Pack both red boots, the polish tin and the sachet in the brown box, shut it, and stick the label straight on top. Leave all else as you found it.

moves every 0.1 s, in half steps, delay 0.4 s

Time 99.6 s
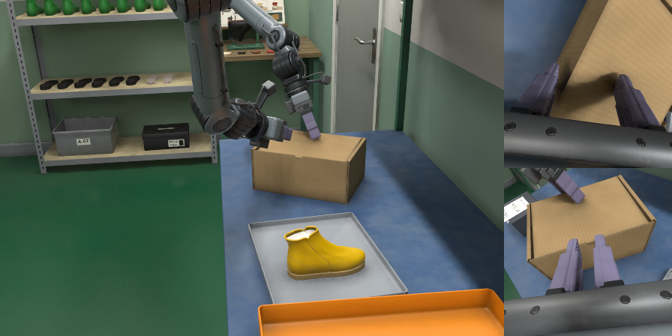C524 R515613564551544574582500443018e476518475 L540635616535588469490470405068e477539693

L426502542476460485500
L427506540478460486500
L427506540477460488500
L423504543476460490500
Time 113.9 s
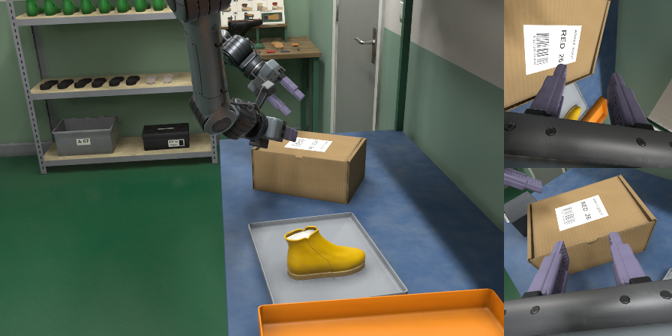C524 R514613565551544574582500443050e475518475 L524608604571564469558423474051e450559703

done
